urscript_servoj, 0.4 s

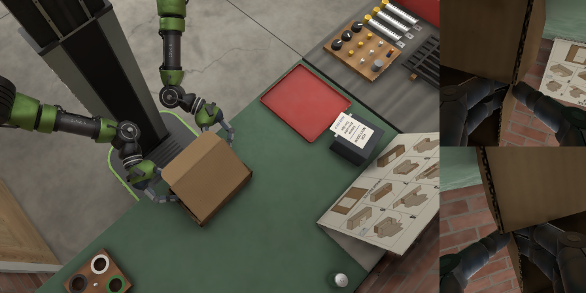R joints -47 -19 73 -92 -68 34, 428 -98 89, 95 29 -15, -27 96 11, 0, tips 0 -10 145, 12 5 145, -12 5 147. L joints -47 -19 74 -91 -69 33, 425 106 89, 95 -27 -15, 25 96 -11, 0, tips 0 7 144, 12 -7 146, -12 -9 146. Torso joints 836. Base. Camera 702 -137 989, -30 24 -92, 69 72 -4
servoj([-0.8247, -0.3252, 1.2709, -1.6141, -1.1939, 0.5928]) # right
rq_move(255) # right
set_thumb([0.000, -0.010, 0.145]) # right
set_index([0.012, 0.005, 0.145]) # right
set_middle([-0.012, 0.005, 0.147]) # right
servoj([-0.8243, -0.3373, 1.2857, -1.5959, -1.2071, 0.5812]) # left
rq_move(255) # left
set_thumb([0.000, 0.007, 0.144]) # left
set_index([0.012, -0.007, 0.146]) # left
set_middle([-0.012, -0.009, 0.146]) # left
set_torso([0.836])
set_base([0.000, 0.000, 0.0000])

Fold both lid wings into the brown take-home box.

servoj([-0.8246, -0.3249, 1.2705, -1.6166, -1.1939, 0.5936]) # right
rq_move(227) # right
set_thumb([0.000, -0.020, 0.145]) # right
set_index([0.012, 0.015, 0.145]) # right
set_middle([-0.012, 0.017, 0.146]) # right
servoj([-0.8234, -0.3366, 1.2838, -1.5976, -1.2056, 0.5838]) # left
rq_move(229) # left
set_thumb([0.000, 0.017, 0.144]) # left
set_index([0.012, -0.017, 0.146]) # left
set_middle([-0.012, -0.018, 0.147]) # left
set_base([0.000, 0.000, 0.0001])
